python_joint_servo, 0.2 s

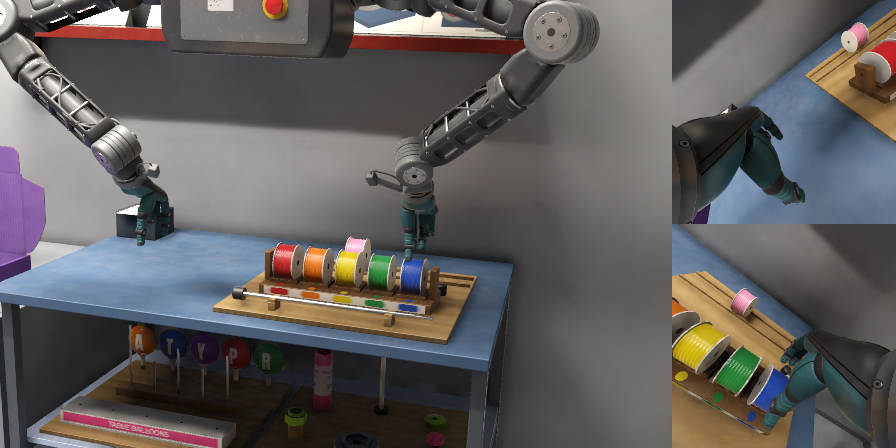R joints -56 69 -32 130 -48 -51 102, 128 -286 135, 0 -2 -100, 100 1 0, 81, tips 15 -3 124, 24 90 125, 6 96 125, -10 40 66. L joints -48 68 -58 126 -65 -63 115, 29 258 130, 1 0 -100, -100 0 -1, 56, tips 15 2 124, 15 -95 125, 6 -43 74, -10 -40 66. Torso joints 592. Base. Camera -1411 -596 544, 93 29 -23, 30 -95 3
right.servo_j([-0.974, 1.205, -0.565, 2.277, -0.834, -0.890, 1.780])
right.gripper.move(0.081)
right.move_thumb(0.015, -0.003, 0.124)
right.move_index(0.024, 0.090, 0.125)
right.move_middle(0.006, 0.096, 0.125)
right.move_ring(-0.010, 0.040, 0.066)
left.servo_j([-0.845, 1.180, -1.007, 2.202, -1.141, -1.094, 2.004])
left.gripper.move(0.056)
left.move_thumb(0.015, 0.002, 0.124)
left.move_index(0.015, -0.095, 0.125)
left.move_middle(0.006, -0.043, 0.074)
left.move_ring(-0.010, -0.040, 0.066)
torso.move(0.592)
base.move(0.000, 0.000, 0.000)

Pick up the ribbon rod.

right.servo_j([-0.955, 1.239, -0.663, 2.259, -0.922, -0.932, 1.878])
right.gripper.move(0.064)
right.move_thumb(0.015, 0.003, 0.124)
right.move_index(0.024, 0.078, 0.125)
right.move_middle(0.006, 0.084, 0.125)
left.servo_j([-0.822, 1.063, -1.030, 2.173, -1.144, -1.098, 1.914])
left.gripper.move(0.042)
left.move_thumb(0.015, -0.007, 0.125)
left.move_index(0.015, -0.087, 0.125)
left.move_middle(0.006, -0.044, 0.074)
left.move_ring(-0.010, -0.040, 0.067)
torso.move(0.594)
